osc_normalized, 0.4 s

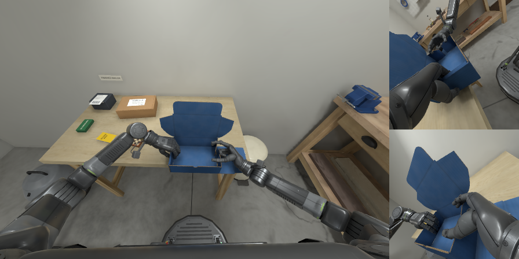R 409 -102 938, 8 99 -6, 99 -8 10, 72, tips 19 4 125, 24 92 126, 9 91 125, -10 41 65, -21 39 59. L 412 108 893, 0 -12 -99, 4 99 -12, 4, tips 15 -38 123, 20 -57 125, 4 -58 124, -13 -58 121, -28 -60 110. Base. Head -1 48. Camera 69 -1 1480, 67 -1 -74, -2 -100 0

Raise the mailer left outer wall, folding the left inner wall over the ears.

[-0.187, -0.212, 0.204, -0.127, -0.076, -0.197, -0.88, -0.006, -0.038, -0.006, 0.000, 0.030, 0.000, -0.002, 0.035, 0.000, 0.000, 0.000, 0.000, 0.000, 0.000, 0.000, -0.001, -0.008, -0.011, 0.143, 0.004, -0.005, 1.00, -0.008, 0.067, 0.030, -0.003, -0.019, 0.011, 0.000, -0.020, 0.004, -0.001, -0.008, 0.001, -0.009, 0.000, -0.004, 0.000, 0.000, 0.000, 0.000, 0.000]
